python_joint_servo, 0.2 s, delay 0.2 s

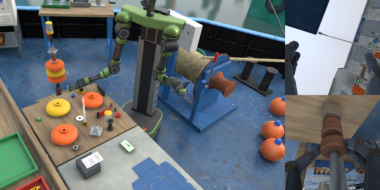R joints 47 4 66 -30 -30 -102, 428 -575 525, 43 -3 -90, 8 100 1, 44, tips 0 -30 144, 12 31 146, -12 32 146. L joints 44 -20 141 1 -35 -1, 403 523 1099, 59 55 59, 43 40 -81, 126, tips 0 75 145, 12 -74 147, -12 -74 147. Torso joints 507. Base. Camera 1876 716 2178, -73 -27 -63, -42 90 10
right.servo_j([0.823, 0.077, 1.154, -0.523, -0.518, -1.781])
right.gripper.move(0.044)
right.move_thumb(0.000, -0.030, 0.144)
right.move_index(0.012, 0.031, 0.146)
right.move_middle(-0.012, 0.032, 0.146)
left.servo_j([0.761, -0.355, 2.461, 0.017, -0.608, -0.015])
left.gripper.move(0.126)
left.move_thumb(0.000, 0.075, 0.145)
left.move_index(0.012, -0.074, 0.147)
left.move_middle(-0.012, -0.074, 0.147)
torso.move(0.507)
base.move(0.000, 0.000, 0.000)

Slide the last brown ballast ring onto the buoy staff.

right.servo_j([0.824, 0.097, 1.080, -0.578, -0.473, -1.721])
right.gripper.move(0.029)
right.move_thumb(0.000, 0.004, 0.131)
right.move_index(0.012, 0.002, 0.136)
right.move_middle(-0.012, 0.001, 0.136)
